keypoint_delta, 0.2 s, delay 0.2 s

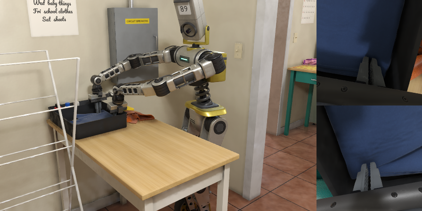R -401 587 1894, 0 100 0, -79 0 -61, 7. L -264 588 1714, -18 96 24, 80 0 60, 6. Base. Camera 631, 0 28 96, 100 1 0

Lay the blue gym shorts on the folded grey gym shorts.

R511493509504500503497500497 L512494508504499503496500498
